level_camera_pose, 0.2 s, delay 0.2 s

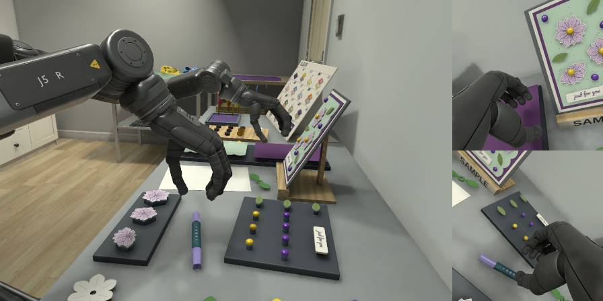R -41 230 485, 0 100 1, 100 0 10, 28, tips 14 25 124, 21 68 125, 4 69 125, -13 69 121, -28 71 109. L 134 236 831, 32 91 -28, -95 29 -12, 43, tips 15 -18 124, 21 -76 125, 4 -76 126, -12 -77 122, -27 -79 109. Base. Camera 325, 1 32 95, 100 -3 0
R490557371500600501600500510028t500500500i500500500m500500500r500500500l500500500 L534559458532591472405529488043t500500500i500500500m500500500r500500500l500500500 B500500500

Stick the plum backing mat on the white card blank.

Rm500501500 L545559458539585466408537487044l500501500
